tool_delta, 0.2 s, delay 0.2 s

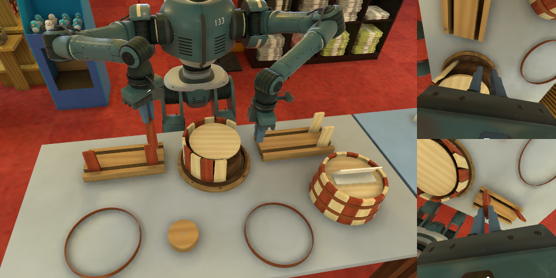R -170 562 658, 0 100 1, -62 1 -78, 10. L 173 667 693, 0 100 -1, 15 -1 -99, 19. Base. Camera 830, 1 70 71, 100 -1 0

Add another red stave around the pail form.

R610436501501500602490 L620445499501500500500 B500500500
